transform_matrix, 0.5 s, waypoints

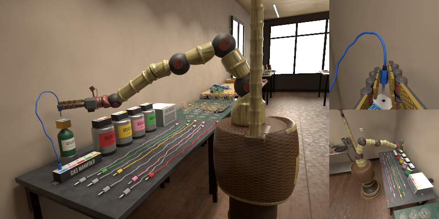R 905 407 1078, 72 70 0, 70 -72 0, 16. Base. Camera -141 1105 1265, 50 -84 -21, -87 -50 -6
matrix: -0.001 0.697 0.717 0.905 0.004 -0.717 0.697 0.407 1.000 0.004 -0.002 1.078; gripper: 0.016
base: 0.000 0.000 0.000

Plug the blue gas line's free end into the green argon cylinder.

matrix: -0.002 0.697 0.717 0.904 0.004 -0.717 0.697 0.407 1.000 0.004 -0.001 1.059; gripper: 0.000
